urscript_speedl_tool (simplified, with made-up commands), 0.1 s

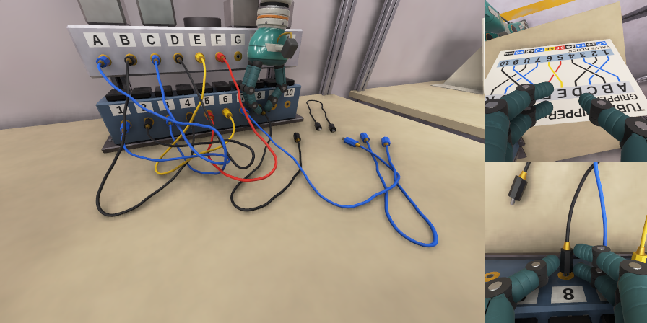R 47 131 414, -6 100 -4, -91 -7 -42, 14, tips 0 -16 144, 12 16 146, -12 15 146. L -480 -165 -97, -1 100 -2, -100 -1 -4, 27, tips 0 22 146, 12 -21 147, -12 -21 147. Base. Head -20 35. Camera 197, 0 58 81, 100 0 0

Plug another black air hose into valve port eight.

right: speedl(in_tool([0.000, 0.000, 0.000, 0.00, 0.00, 0.00]), a=5)
right: rq_move(217)
right: set_thumb([0.000, -0.025, 0.008])
right: set_index([0.000, 0.000, 0.000])
right: set_middle([0.000, 0.000, 0.000])
left: speedl(in_tool([0.000, 0.000, 0.000, 0.00, 0.00, 0.00]), a=5)
left: rq_move(201)
left: set_thumb([0.000, 0.000, 0.000])
left: set_index([0.000, 0.000, 0.000])
left: set_middle([0.000, 0.000, 0.000])
set_base([0.000, 0.000, 0.00])
set_head([0.00, 0.00])
